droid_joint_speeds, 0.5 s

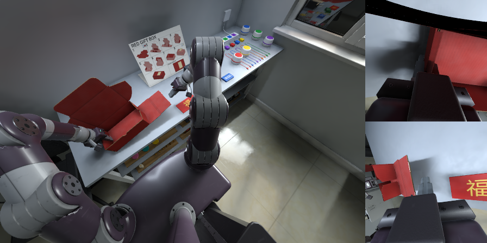R joints 38 21 30 91 52 51 -70, 454 -325 121, 37 49 -79, -1 -85 -53, 0. L joints -1 41 9 104 37 28 -33, 473 117 29, 5 -29 -96, -2 -96 28, 13. Torso joints 632. Base. Camera -6 -43 711, 39 -32 -86, -63 -78 0

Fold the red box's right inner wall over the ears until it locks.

[-0.14, -0.01, 0.14, 0.06, 0.20, -0.16, -0.13, 1.00, 0.00, -0.01, 0.00, 0.00, 0.02, 0.00, -0.02, 1.00, 0.000, 0.000, 0.000, 0.000]
